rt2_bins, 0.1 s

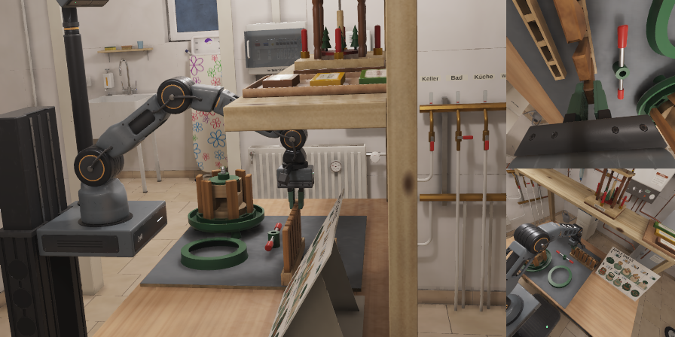R 625 10 148, 0 -1 -100, -100 0 0, 13. Base. Camera 875 -1728 657, -20 95 -22, 98 19 -6

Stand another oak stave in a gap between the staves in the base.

0 128 128 136 128 128 128 236 128 128 128
